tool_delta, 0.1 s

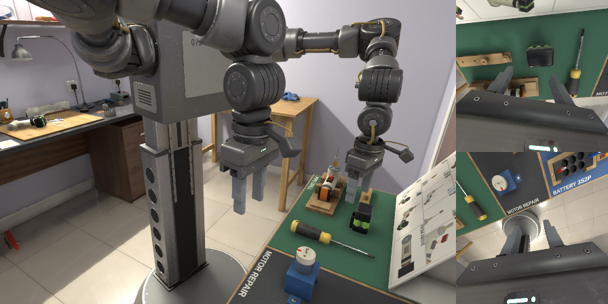R 40 282 435, 0 100 0, -64 0 -76, 46. L 355 396 650, -1 100 0, -76 0 -65, 74. Base. Camera 1291, 0 39 92, 100 -1 0

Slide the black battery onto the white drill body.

R500500500 L524517506500501470500
